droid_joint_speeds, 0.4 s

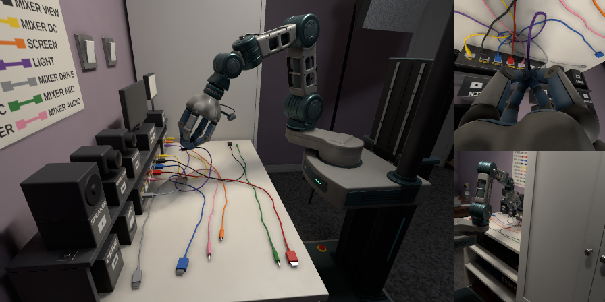R joints 51 -74 7 111 2 32 -43, 603 47 166, 49 17 -86, 34 87 37, 0, tips 0 -10 159, 12 0 159, 0 7 157, -9 0 158. Torso joints 542. Base. Camera 553 721 430, -10 -91 -40, -99 10 1

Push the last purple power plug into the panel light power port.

[0.18, 0.14, -0.18, 0.12, 0.22, 0.07, 0.15, 1.00, 0.000, -0.023, 0.027, 0.030, 0.000, 0.048, 0.000, 0.030, 0.045, -0.028, 0.000, 0.045, 0.000, 0.000, 0.000, 0.000]
